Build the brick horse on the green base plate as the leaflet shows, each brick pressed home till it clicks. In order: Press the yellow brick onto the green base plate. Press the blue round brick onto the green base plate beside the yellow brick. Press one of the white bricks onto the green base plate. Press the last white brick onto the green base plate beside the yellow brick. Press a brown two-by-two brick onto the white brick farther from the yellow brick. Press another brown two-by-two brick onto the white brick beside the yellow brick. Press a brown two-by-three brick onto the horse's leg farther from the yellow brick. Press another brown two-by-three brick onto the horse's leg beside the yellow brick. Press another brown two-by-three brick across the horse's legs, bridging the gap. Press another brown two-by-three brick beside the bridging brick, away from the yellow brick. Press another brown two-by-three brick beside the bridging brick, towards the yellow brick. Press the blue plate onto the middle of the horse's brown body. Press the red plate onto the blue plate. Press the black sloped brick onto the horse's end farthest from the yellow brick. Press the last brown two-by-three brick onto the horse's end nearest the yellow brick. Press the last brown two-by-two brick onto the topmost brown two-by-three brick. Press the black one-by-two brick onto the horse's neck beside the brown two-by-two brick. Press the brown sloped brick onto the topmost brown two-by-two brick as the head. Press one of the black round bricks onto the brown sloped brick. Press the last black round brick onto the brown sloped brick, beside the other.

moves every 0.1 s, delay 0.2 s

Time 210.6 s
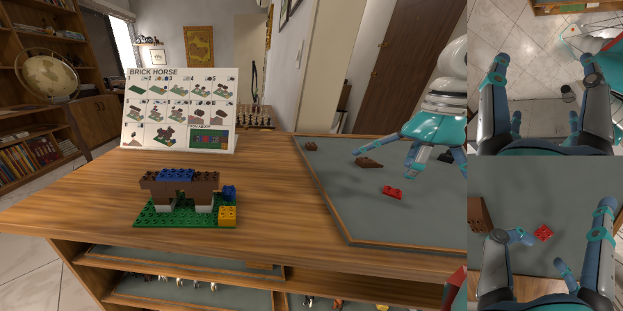C527 R593549324500600500432500427043t500472611i592500612m500528611r404500608e627440292 L401447226501600500581500559126t500573623i573500623m500427623r427500623e386428165 E465528

R498528502
R499529501
R500523500
R500515499
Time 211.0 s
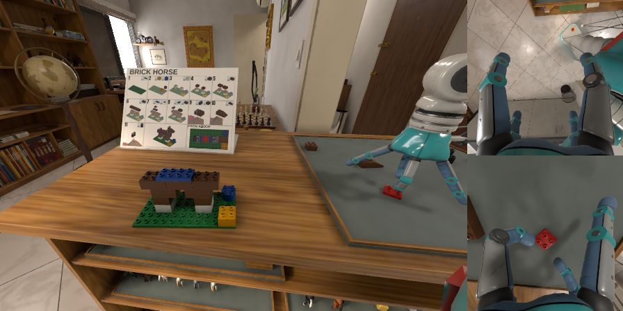C527 R592561325500600500432500427043t500472611i592500612m500528611r404500608e626448300 L401447226501600500581500559126t500573623i573500623m500427623r427500623e386428165 E465528

R501509500
R500506500
Ri504500497
Rm500500501
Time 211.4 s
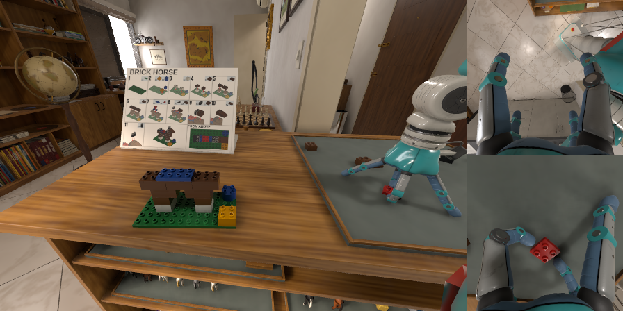C527 R592565325500600500432500427042t500472611i593500611m500528610r404500608e626451303 L401447226501600500581499559126t500573623i573500623m500427623r427500623e386428165 E465528

R501503500t500500501i503500497
Ri502500498m500500502
Rt500504501i501500499m500497502
Rt500505501
Rm500496501
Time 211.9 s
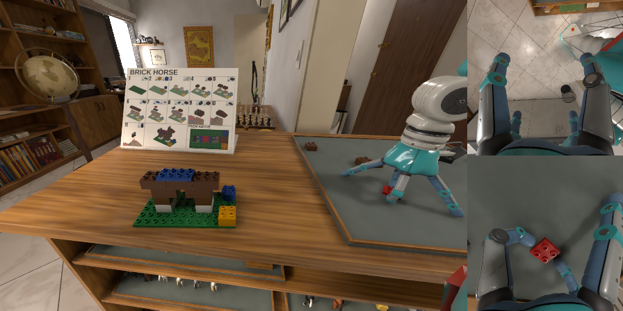C527 R592565325500600500432500427042t500472610i597500608m500528610r404500608e626451303 L401447226501600500581499559126t500573623i573500623m500427623r427500623e386428165 E465528

Rt500503501i499500501m500496501
Rt500502501
Rt500502501m500497501
Rt500502501m500497501
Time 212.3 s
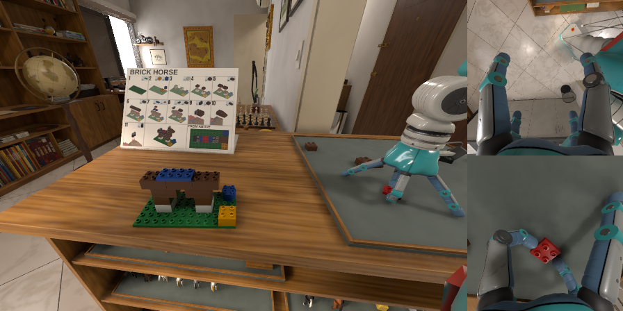C527 R592565325500600500432500427033t500477610i597500608m500524610r404500608e626451303 L401447226501600500581499559126t500573623i573500623m500427623r427500623e386428165 E465528

Rt500502501
Rt500503501m500497501
Rt500502500i499500501m500496499r501500501
Rt500509495i496500503m500485492r504500504
Rt500515490i495500504m500476483r505500504
Rt500516489i495500504m500476481r505500504
Rt500517489i495500504m500474481r505500504
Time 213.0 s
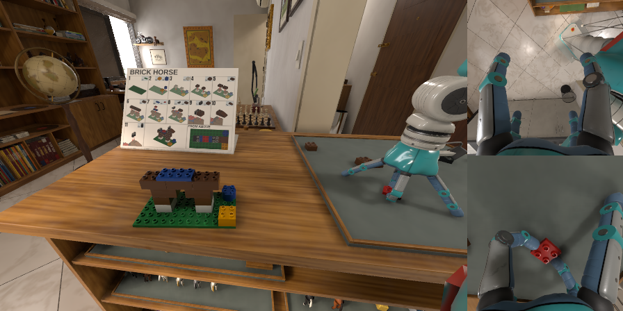C527 R592566325500600500432500427027t500480609i596500609m500521609r405500610e626451303 L401447226501600500581499559126t500573623i573500623m500427623r427500623e386428165 E465528

Ri495500504r505500504
R500499499
R500495499t500517488i495500504m500474480r505500504
R500486499
R499475500t500517487i495500504r505500504
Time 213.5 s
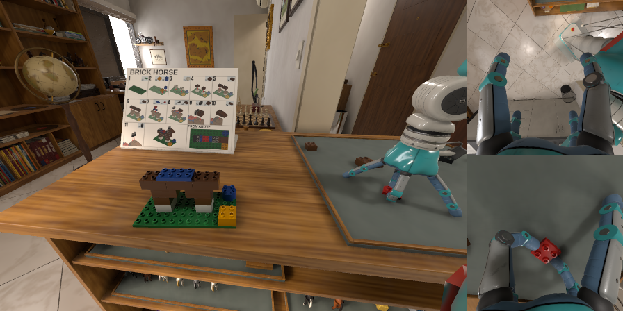C527 R592565325500600500432500427027t500480610i594500610m500520610r408500612e626451303 L401447226501600500581500559126t500573623i573500623m500427623r427500623e386428165 E465528

R496464503500498500500i495500504r505500503
R490459506500497500500i494500504r503500502
R477463513500495500500
R464470520500493500500i494500504r503500502
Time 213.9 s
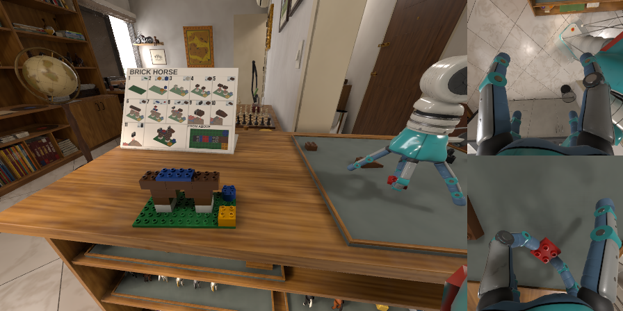C527 R591554326500600500433500426027t500480610i588500615m500520610r415500617e627443295 L401447226501600500581500559126t500573623i573500623m500427623r427500623e386428165 E465528

R455480521500492500500i494500503
R450489518500492500500
R447492511500491500500
R446492504500491500500i495500502
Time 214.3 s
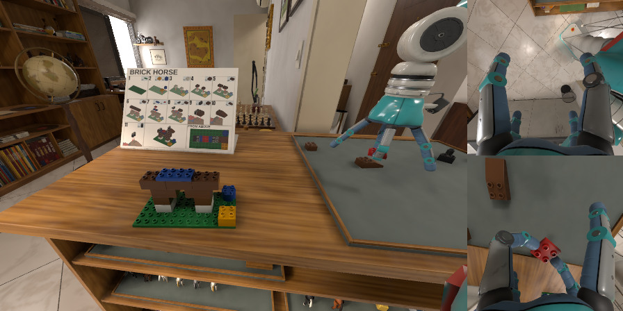C527 R574543334500600500441500419027t500480610i581500619m500520610r417500619e624449304 L401447226501600500581500559126t500573623i573500623m500427623r427500623e386428165 E465528

R446491498500491500500e476522535
R447489493500490501500
R447487489500489501500
R449487485500489500500
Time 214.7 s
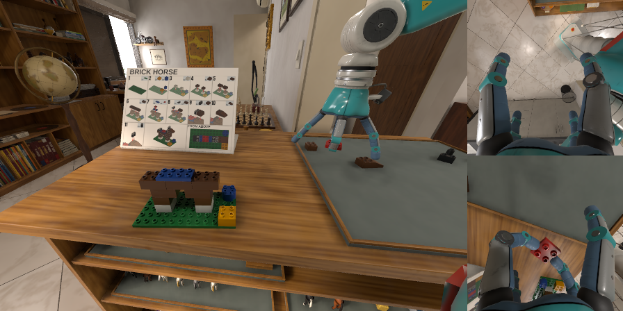C527 R551539335500600500453500412027t500480610i576500621m500520610r418500620e614458319 L401447226501600500581500559126t500573623i573500623m500427623r427500623e386428165 E465528

R450486482500489500500
R450486481500490500500
R449486480500490500500
R449487479500490501500
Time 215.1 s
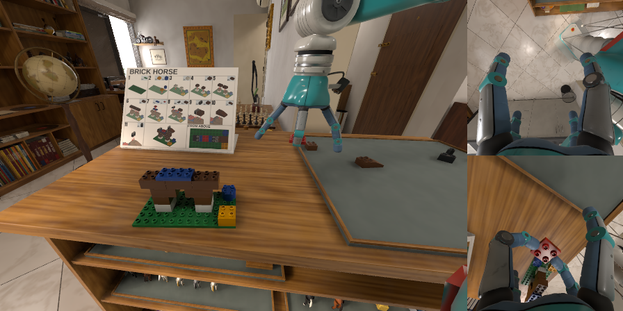C527 R529534329500600500468500405027t500480610i575500622m500520610r418500620e597465331 L401447226501600500581500559126t500573623i573500623m500427623r427500623e386428165 E465528

R450489480500490501500
R450491481500490500500e442504512
R448494483500491500500
R447498486500492500500
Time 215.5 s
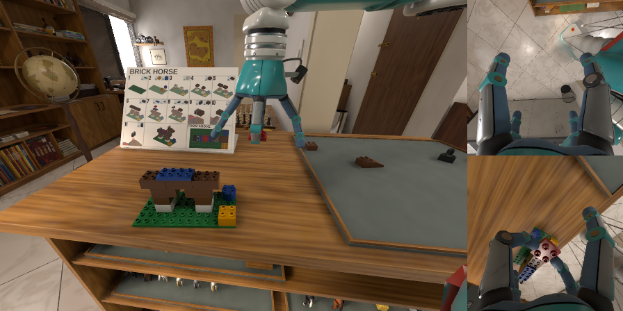C527 R507529320500600500483500402027t500480610i575500622m500520610r418500620e574469339 L401447226501600500581500559126t500573623i573500623m500427623r427500623e386428165 E465528

R449502490500493501500
R453506494500494501500
R463513498500495501500
R474517500500496500500
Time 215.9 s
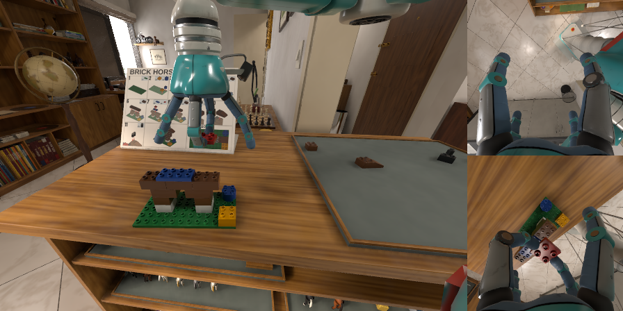C527 R487529315500600500493500400027t500480610i575500622m500520610r418500620e555471339 L401447226501600500581500559126t500573623i573500623m500427623r427500623e386428165 E465528

R486517500
R496514500
R500509500
R501504500
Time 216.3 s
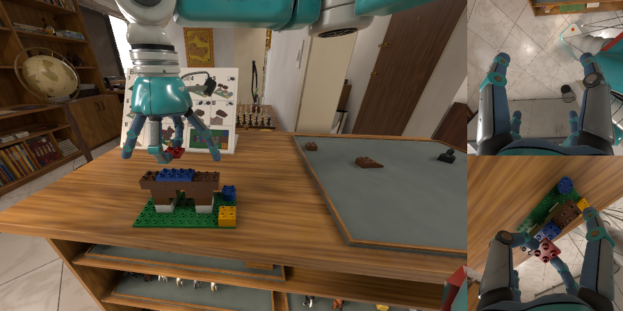C527 R474537315501600500499500400027t500480610i575500622m500520610r418500620e543477337 L401447226501600500581500559126t500573623i573500623m500427623r427500623e386428165 E465528

hold
R501500499
hold
hold
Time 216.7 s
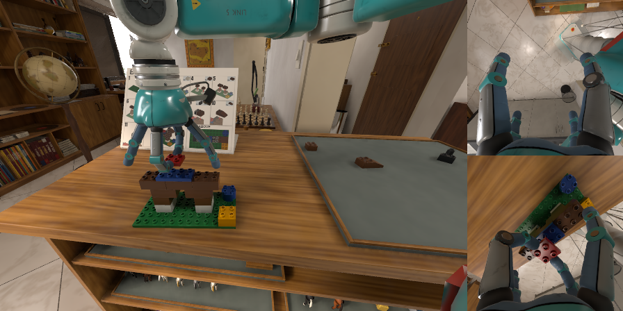C527 R474539315500600500499500400027t500480611i575500622m500520610r418500620e543478337 L401447226501600500581500559126t500573623i573500623m500427623r427500623e386428165 E465528

hold
Ri512500493r493500494
Ri517500490r491500493
Ri517500489r490500492
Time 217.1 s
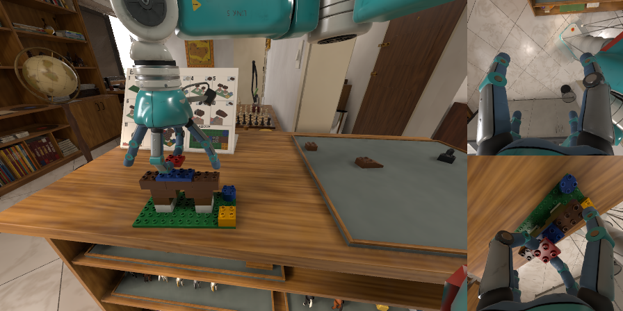C527 R475539315500600500499500400027t500480611i575500622m500520610r418500620e543478337 L401447226501600500581500559126t500573623i573500623m500427623r427500623e386428165 E465528

Ri515500489r487500490
hold
hold
hold
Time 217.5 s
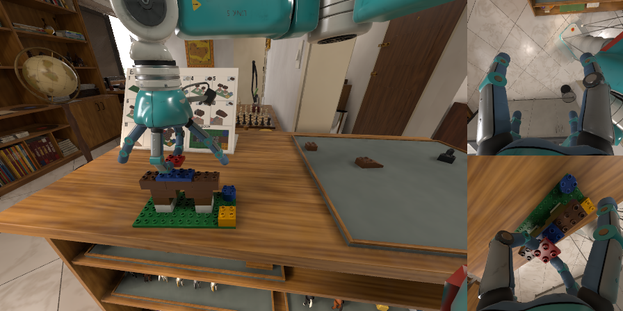C527 R475539315500600500499500400027t500480611i593500611m500520610r408500612e543478337 L401447226501600500581500559126t500573623i573500623m500427623r427500623e386428165 E465528

hold
hold
R500503500501499500500
R499508500
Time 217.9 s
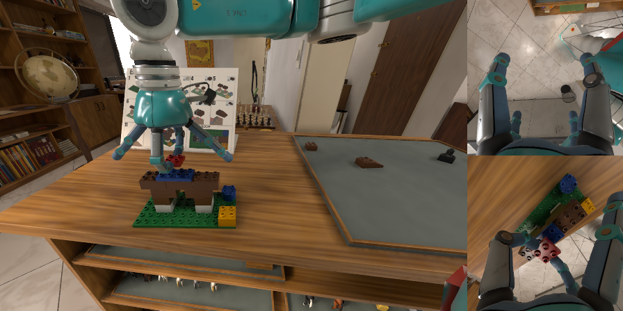C527 R475539315500600500499500400027t500480611i598500607m500520610r402500607e543478337 L401447226501600500581500559126t500573623i573500623m500427623r427500623e386428165 E465528

R500510499501499501500
R500509499
R501505500
R500502500
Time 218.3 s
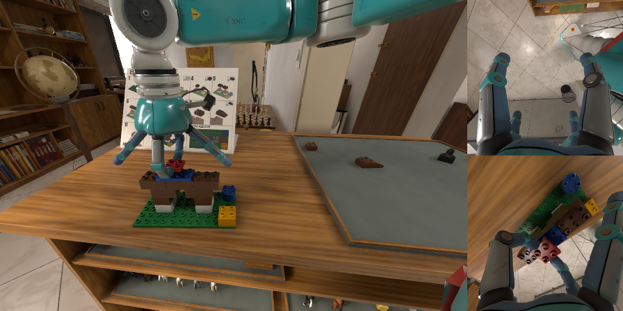C527 R474543315499600501500501400027t500480611i598500607m500520610r402500607e543480337 L401447226501600500581500559126t500573623i573500623m500427623r427500623e386428165 E465528

R500500500
R500500499
hold
hold
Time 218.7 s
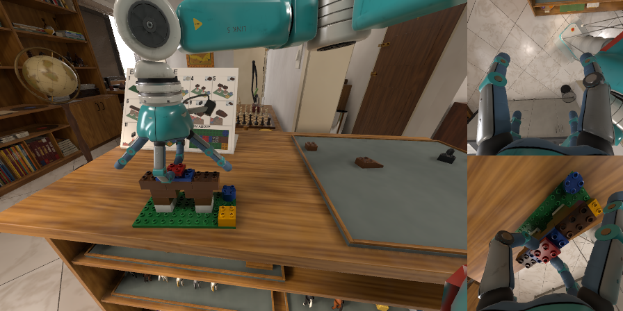C527 R474544315499600501500501400027t500480610i598500607m500520610r402500607e543481337 L401447226501600500581500559126t500573623i573500623m500427623r427500623e386428165 E465528

hold
R501499499
R501498498
hold
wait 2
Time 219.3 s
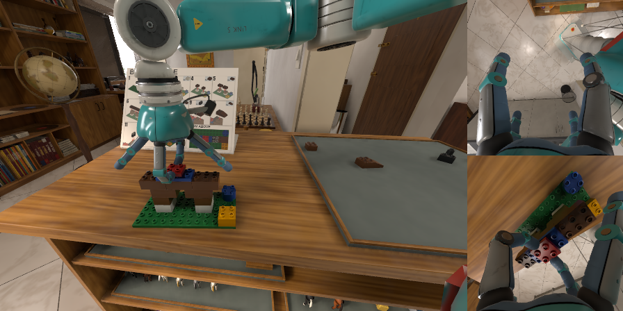C527 R474544315499600501500501400027t500480611i598500607m500520610r402500607e543480337 L401447226501600500581500559126t500573623i573500623m500427623r427500623e386428165 E465528

R500500500
R500501500
R501502500
R501504500
R501506500
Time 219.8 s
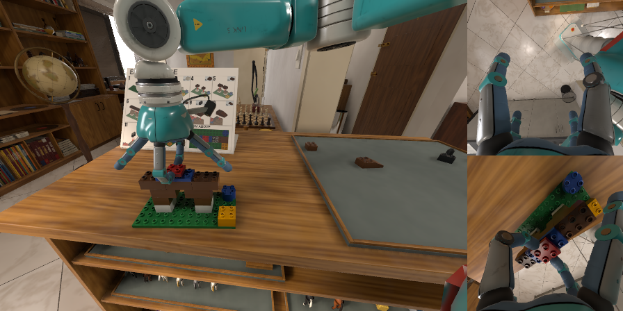C527 R474544315499600501500501400027t500480610i598500607m500520610r402500607e543481337 L401447226501600500581500559126t500573623i573500623m500427623r427500623e386428165 E465528

R501507499
R501506499
R501505499
hold
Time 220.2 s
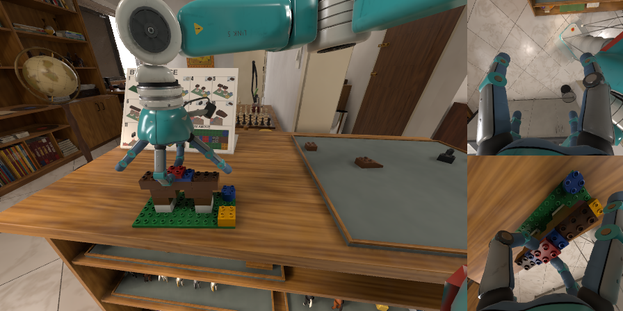C527 R474545315499600502500502400027t500480610i598500607m500520610r402500607e543481337 L401447226501600500581500559126t500573623i573500623m500427623r427500623e386428165 E465528

R501503500
R501500500
hold
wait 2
Rt500512492m500479486r499500499
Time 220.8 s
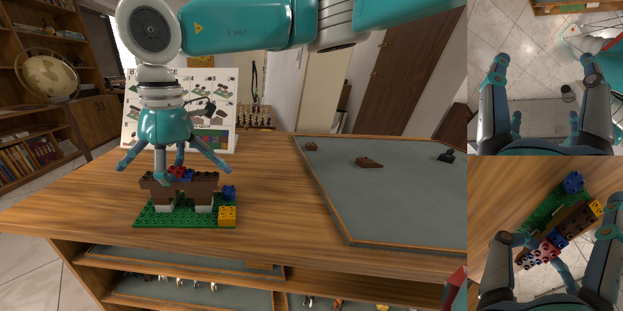C527 R474545315499600501500501400027t500480610i598500607m500520610r402500607e543481337 L401447226501600500581500559126t500573623i573500623m500427623r427500623e386428165 E465528

Rt500504503i499500500m500489501r501500500
Rt500479515i499500501m500518516r501500501
Rt500457515i499500501m500544515r502500502
Rt500456509i499500501m500549509
Rt500467500m500538500
Rt500482497m500520496
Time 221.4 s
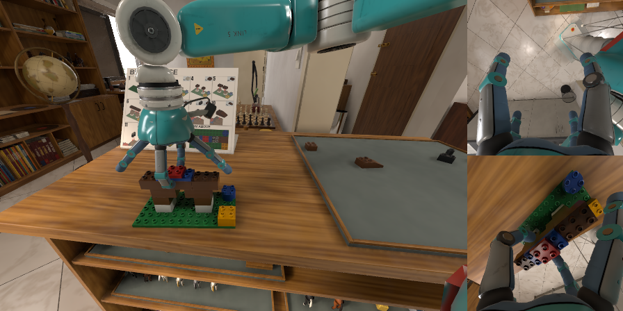C527 R474546315499600501500501400077t500453626i597500607m500543627r402500607e543481336 L401447226501600500581500559126t500573623i573500623m500427623r427500623e386428165 E465528

hold
hold
R500494499t500508499m500493499
R501488499t500512500m500489500
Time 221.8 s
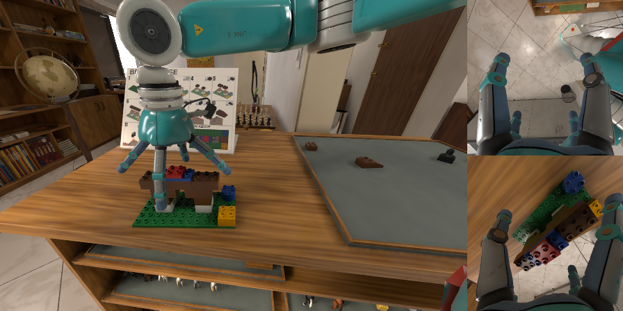C527 R474546315499600501500501400126t500428624i596500608m500571624r404500608e543481336 L401447226501600500581500559126t500573623i573500623m500427623r427500623e386428165 E465528

R501479499t500511499m500489499
R504472500t500509499m500489499
R518470503500495499500t500507500m500489500
R534472508500490499500t500506500m500488500
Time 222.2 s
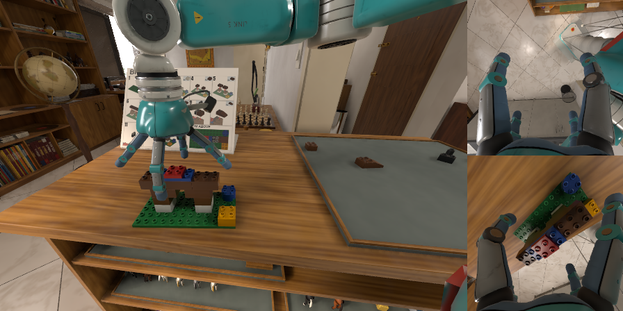C527 R474540315499600501500501400108t500439623i596500608m500560623r404500608e544477337 L401447226501600500581500559126t500573623i573500623m500427623r427500623e386428165 E465528

R546480512500486500500t500505500m500487500
R551489513500485500500t500506500m500488500
R552496514499483499500t500507500m500488500e555490500
R551498515499481499500t500508500m500488500e555490495
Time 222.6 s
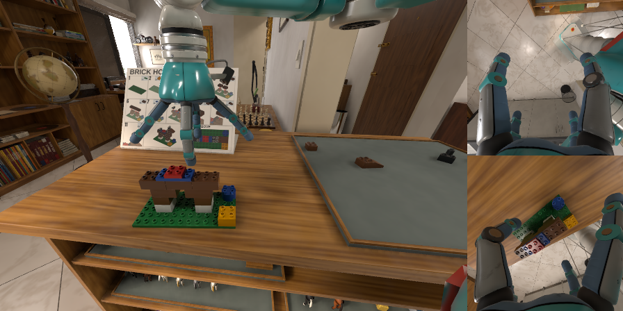C527 R490530319499600501516501401087t500447623i596500608m500547623r404500608e562471339 L401447226501600500581500559126t500573623i573500623m500427623r427500623e386428165 E465528

R551500515500481499500t500508500m500488500e555490491
R551500515500480500500t500508500m500489500 Le500501500
R551501515500479500500t500510500m500495500
R552501514500479499500t500512500m500496500
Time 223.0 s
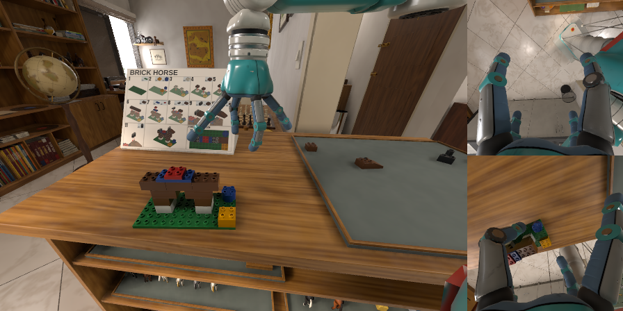C527 R509531325500600500539500408067t500455623i596500608m500535623r404500608e580469337 L401448226501600500581500559126t500573623i573500623m500427623r427500623e386428164 E465528

R551499514501479499500t500512500e546481474
R552501512501479499500t500507498i499500501m500487496r501500501
R552500511500480500500t500503500i501500500m500499500r501500500
R553500511500481500500t500507498i499500501m500491497
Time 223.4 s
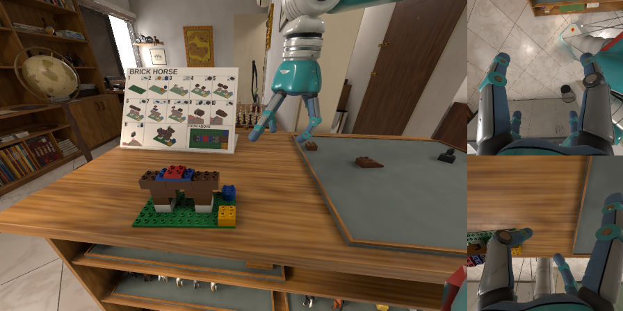C527 R534530332500600500568500427046t500469623i596500608m500529623r404500608e607460324 L401447226501600500581500559126t500573623i573500623m500427623r427500623e386428165 E465528

R553500509501482499500t500501501i501500500m500505502r499500499
R552499506501483499500r498500498
R546499504500486500500t500498501r498500498
R540499503500490500500r497500497
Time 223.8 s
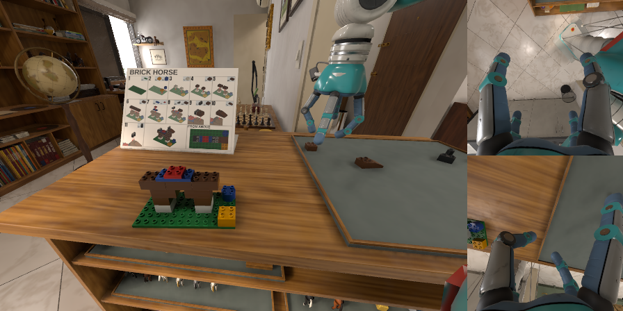C527 R554531336500600500584500445035t500474622i596500608m500522621r407500611e619454313 L401447226501600500581500559126t500573623i573500623m500427623r427500623e386428165 E465528

R530499502500493499500
R521499500500495499500m500501500r497500497
R511501500r497500497
R504502500
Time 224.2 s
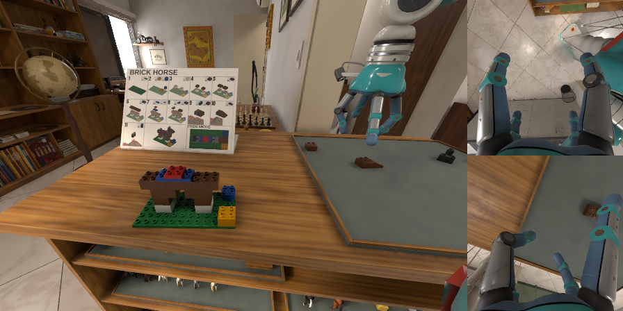C527 R572531338500600500592500460042t500472623i595500610m500528623r407500611e625445299 L401447226501600500581500559126t500573623i573500623m500427623r427500623e386428165 E465528

hold
hold
hold
hold
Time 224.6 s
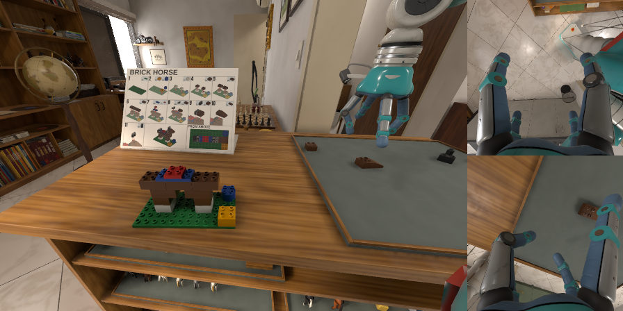C527 R574532338500600500592500462043t500472623i595500610m500528623r407500611e626445299 L401447226501600500581500559126t500573623i573500623m500427623r427500623e386428165 E465528

B500500505
B500500513
B500500525
B500501535
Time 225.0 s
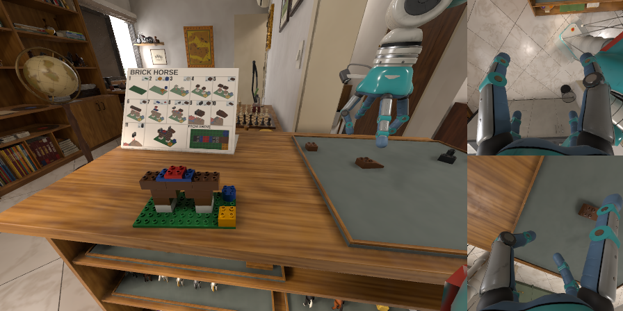C527 R574532338500600500592500462043t500472623i595500610m500528623r407500611e626445298 L401447226501600500581500559126t500573623i573500623m500427623r427500623e386428165 E465528

B500502543
R499499501 L499499500 B500502551
L499499499 B500503560
B500504566
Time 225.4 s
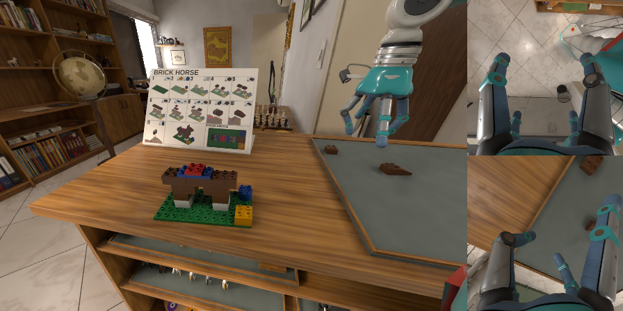C527 R574532338500600500592500462043t500472623i595500610m500528623r407500611e626445299 L401447226501600500581500559126t500573623i573500623m500427623r427500623e386428165 E465528

R500499500 B500506571
R499499500 B500507576
B500508579
B499510582
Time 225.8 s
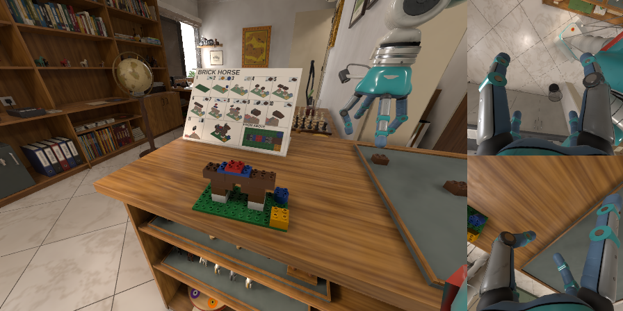C527 R573532338500600500592500461043t500472623i595500610m500528623r407500611e625445299 L401447225501600500581500559126t500573623i573500623m500427623r427500623e386428165 E465528

L500499499 B499512580
B499514580
B499517576
B498518571
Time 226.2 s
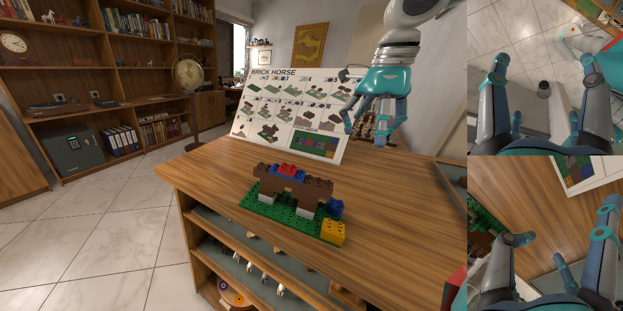C527 R573532338500600500592500462043t500472623i595500610m500528623r407500611e625445299 L401447225501600500581500559126t500573623i573500623m500427623r427500623e386428164 E465528

B497520567
R501499499 B497523563
B497525559
B496526551
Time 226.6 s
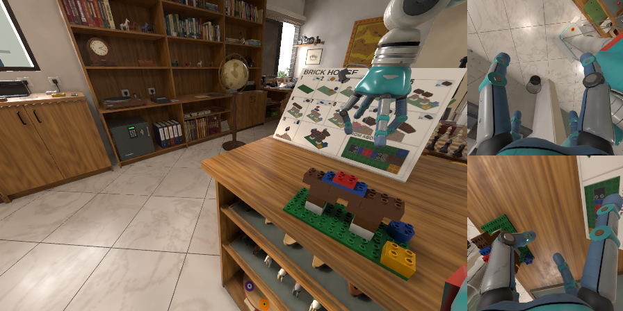C527 R573532338500600500592500462043t500472623i595500610m500528623r407500611e625445299 L401447225501600500581500559126t500573623i573500623m500427623r427500623e386428164 E465528

B496527546
R502499499 B497529542
B498530533
B498531522
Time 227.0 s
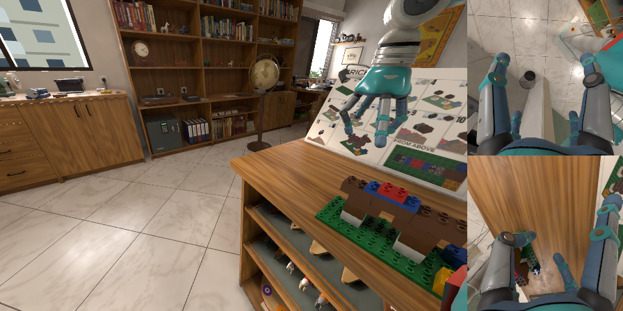C527 R573532338500600500592500462043t500472623i595500610m500528623r407500611e626445297 L401447225501600500581500559126t500573623i573500623m500427623r427500623e385428166 E465528

R501499499 L501499501 B499531514
B495532509
B484532503
R502498498 B469530511
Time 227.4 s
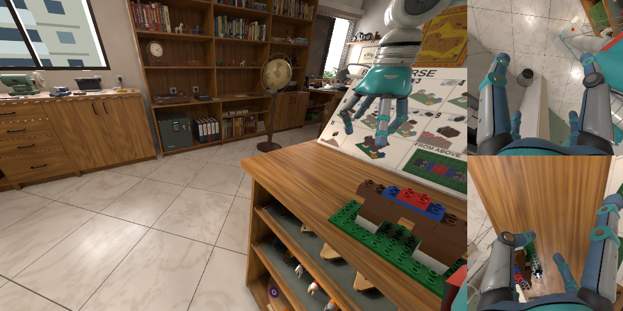C527 R574532337501600500592499461043t500472623i595500610m500528623r407500611e626445298 L401448226501600500581500559126t500573623i573500623m500427623r427500623e386428164 E465528

B458529516
B450527515
B447526514
L500499500 B448525513
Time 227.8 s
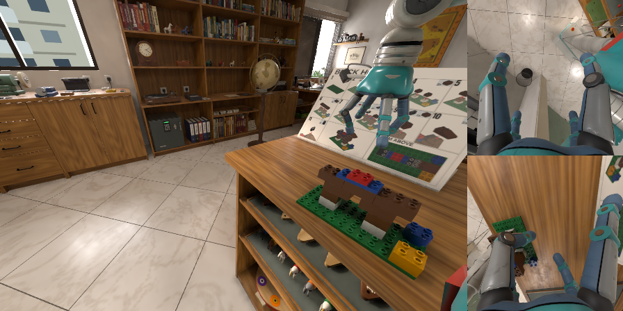C527 R574532337500600500592500461043t500472623i595500610m500528623r407500611e626445298 L401447225501600500581500559126t500573623i573500623m500427623r427500623e386428164 E465528

B454524514
B463523515
B477523517
hold
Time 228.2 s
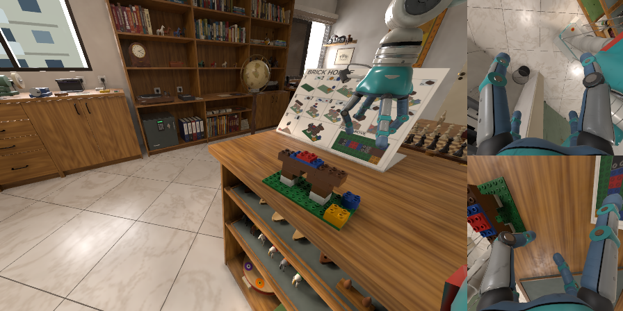C527 R574532338500600500592500462043t500472623i595500610m500528623r407500611e625445300 L401447225501600500581500559126t500573623i573500623m500427623r427500623e385428165 E465528

hold
hold
hold
hold
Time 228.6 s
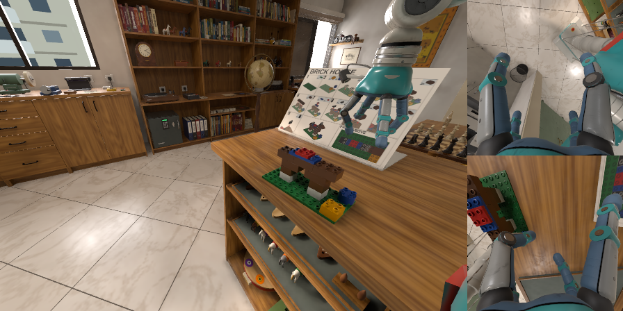C528 R574532337501600500592499462043t500472623i595500610m500528623r407500611e626445298 L401448226501600499581499559126t500573623i573500623m500427623r427500623e387428164 E465528

hold
hold
L500499501
hold
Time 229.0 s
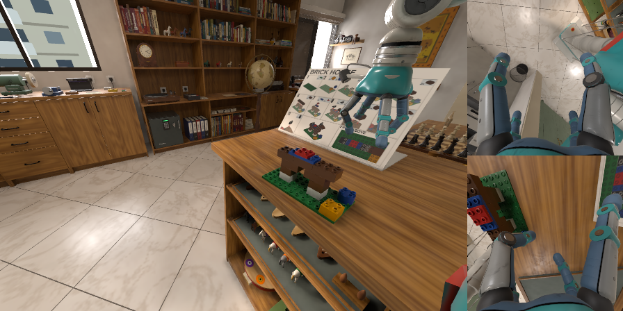C527 R574532338500600500592500462043t500472623i595500610m500528623r407500611e626445299 L401448226501600500581499559126t500573623i573500623m500427623r427500623e386428164 E465528

hold
B500500499
B500500493
B501500481
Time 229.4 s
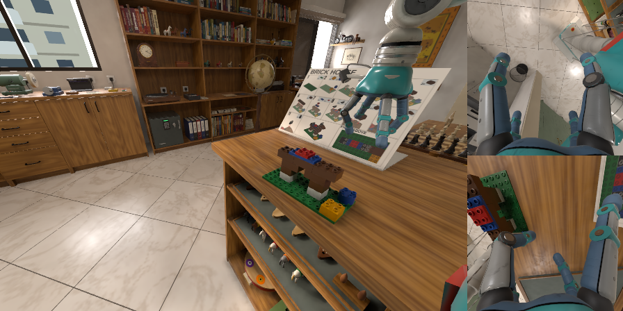C527 R574532338500600500592500461043t500472623i595500610m500528623r407500611e626445299 L401447226501600500581500559126t500573623i573500623m500427623r427500623e386428165 E465528

B501500466
R502499499 L501499500 B501499455
B501499445
L500499502 B501498438
